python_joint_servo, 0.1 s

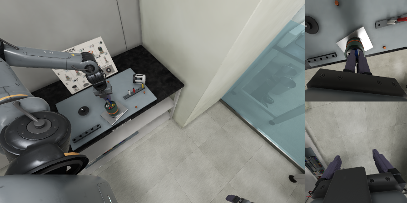R joints 4 1 7 96 1 -100 -8, 455 -300 837, 0 0 -100, 0 -100 0, 94. L joints 57 109 -90 116 -57 -4 -18, 211 563 950, 0 -1 -100, 91 -41 0, 12. Torso joints 507. Base. Head 55 59. Camera 199 55 1625, 29 42 -86, 82 -58 0
right.servo_j([0.076, 0.011, 0.126, 1.667, 0.013, -1.744, -0.139])
right.gripper.move(0.094)
left.servo_j([0.996, 1.896, -1.578, 2.030, -0.993, -0.063, -0.315])
left.gripper.move(0.012)
torso.move(0.507)
base.move(0.000, 0.000, 0.000)
head.move(0.954, 1.037)

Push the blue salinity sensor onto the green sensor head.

right.servo_j([0.076, 0.012, 0.128, 1.669, 0.012, -1.745, -0.140])
left.servo_j([0.991, 1.889, -1.591, 2.030, -0.976, -0.079, -0.312])
left.gripper.move(0.000)
